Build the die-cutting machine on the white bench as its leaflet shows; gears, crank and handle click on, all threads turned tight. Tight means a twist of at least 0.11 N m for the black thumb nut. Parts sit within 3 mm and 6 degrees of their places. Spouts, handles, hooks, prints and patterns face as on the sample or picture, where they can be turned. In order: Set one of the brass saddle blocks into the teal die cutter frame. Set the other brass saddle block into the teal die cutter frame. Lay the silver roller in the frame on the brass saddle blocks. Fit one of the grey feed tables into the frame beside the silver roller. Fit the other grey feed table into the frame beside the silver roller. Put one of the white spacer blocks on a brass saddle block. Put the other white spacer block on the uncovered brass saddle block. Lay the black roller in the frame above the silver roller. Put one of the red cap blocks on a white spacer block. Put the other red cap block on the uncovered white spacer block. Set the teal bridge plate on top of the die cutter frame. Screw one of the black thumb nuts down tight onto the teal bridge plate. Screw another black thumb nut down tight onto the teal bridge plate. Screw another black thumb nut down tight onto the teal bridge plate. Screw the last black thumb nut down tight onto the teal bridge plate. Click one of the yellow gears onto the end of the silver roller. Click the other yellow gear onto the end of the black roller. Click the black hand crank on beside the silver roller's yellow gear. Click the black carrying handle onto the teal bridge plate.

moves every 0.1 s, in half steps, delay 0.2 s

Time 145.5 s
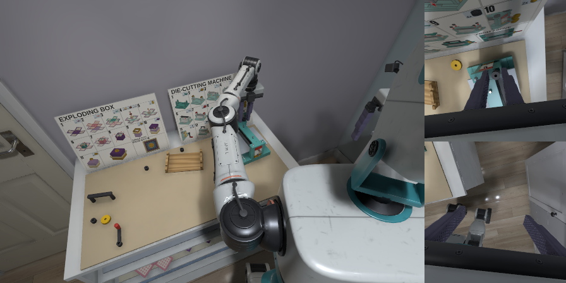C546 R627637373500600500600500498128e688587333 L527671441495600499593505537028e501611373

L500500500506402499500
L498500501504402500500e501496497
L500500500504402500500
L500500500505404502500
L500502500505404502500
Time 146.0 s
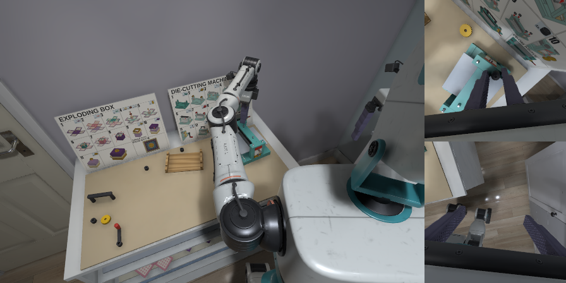C546 R627637373500600500600500498128e688587333 L527671442495600500526502596028e501611373

L500500500505402502500
L502500499506402499500
L500500500506404499500e495500498
L498500501504410500500
L500498500503442501500
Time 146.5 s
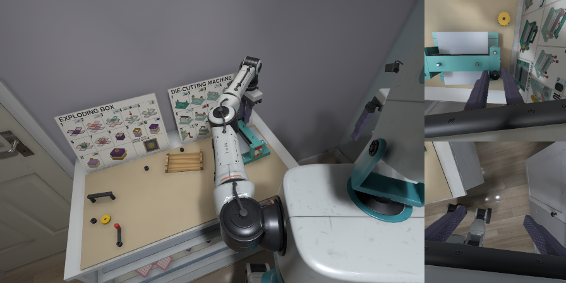C546 R627637373500600500600500498128e688587333 L527671442494600500439497579028e501612373

hold
hold
L498500501500500500472
hold
L500500500
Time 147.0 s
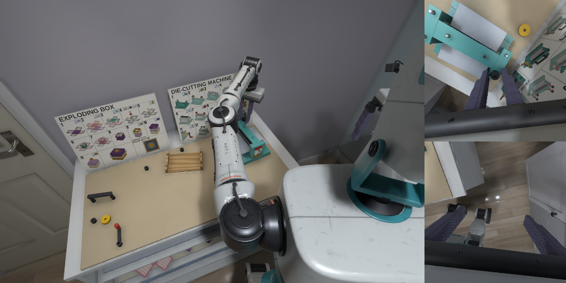C546 R627637373500600500600500498128e688587333 L527671442494600500411495546028e502612373

hold
L498500501500508500500
L498500501498546501500
L498500501496586500500
L498500501494604501500e498494496
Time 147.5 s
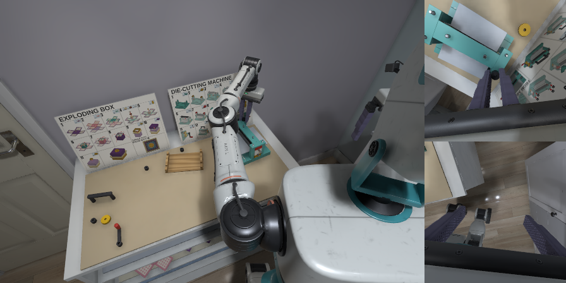C546 R627637373500600500600500498128e688587333 L528671441494600500412495548018e501612373

L498500501494606501500
L498500501494606501500
L498500501493600499500
L497500499496564500500
hold
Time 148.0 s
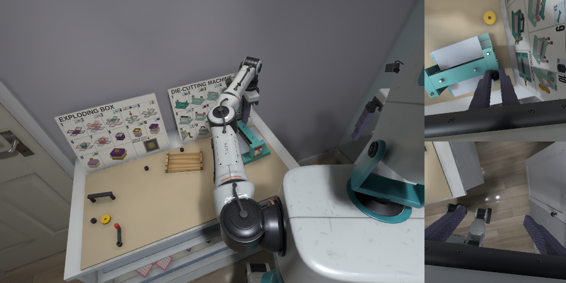C546 R627637373500600500600500498128e687587333 L527671442494600500485499599018e501612373

hold
hold
L497500499496544500500
L497500499494590501500
L497500499492606502500e507492501
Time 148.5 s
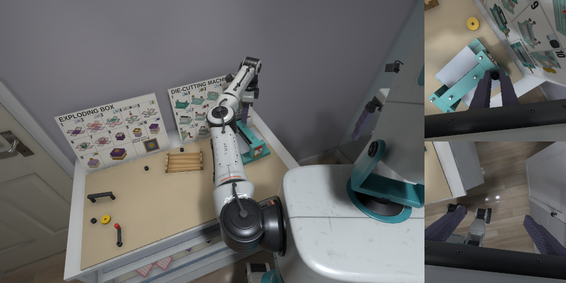C546 R627637373500600500600500498128e687587333 L527671442495600500513500599018e500612373

L497500499491608500500
L497500499492608502500
L497500499492600502500
L497500499495562503500
L497500499497522504500
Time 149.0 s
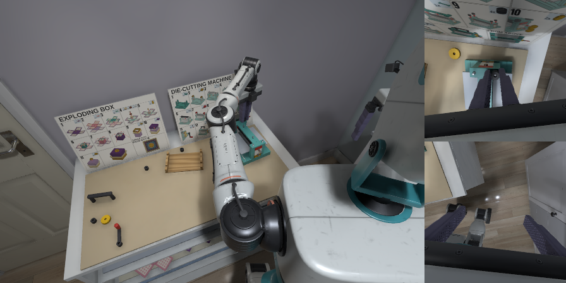C546 R627637373500600500600500498128e688587333 L528671442496600501588504548018e500611373

hold
hold
L497500499497528504500
L497500499496556505500
L497498499496568505500
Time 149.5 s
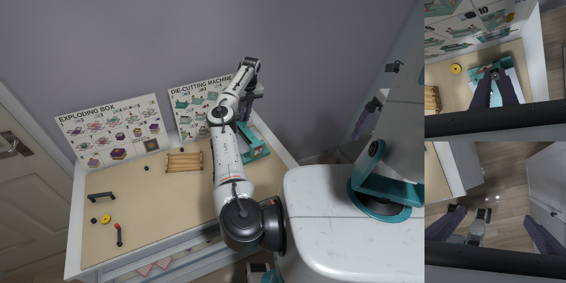C546 R627637373500600500600500498128e688587333 L528671442496600500598504521018e500612373

L497498499496564505500e510492501
L497498499497540504500
hold
hold
hold
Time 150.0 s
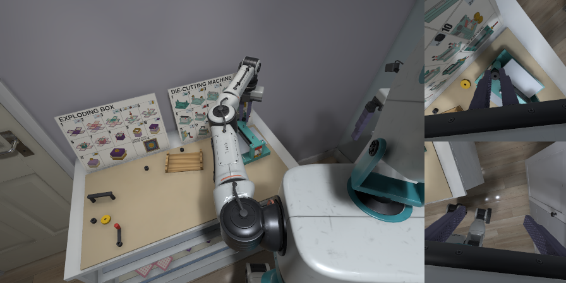C546 R627637374500600500600500498128e688587333 L528671442495600500596504471018e501611373

L497498499499500503510
hold
hold
hold
L502500499501474502500
